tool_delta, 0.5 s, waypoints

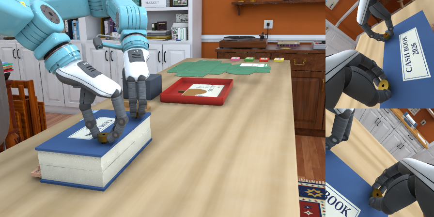R -115 217 611, 0 100 0, 96 0 -29, 16, tips 15 31 124, 24 61 125, 6 64 125. L -67 217 761, 0 100 1, -23 0 97, 17, tips 15 -30 124, 23 -63 126, 6 -61 125. Base. Camera 309, -1 27 96, 100 2 0

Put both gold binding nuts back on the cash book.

R500501500500500581486t500509498i499496498m500494498 L502499500500500580486t499484495i499507498m500506498 B500500500
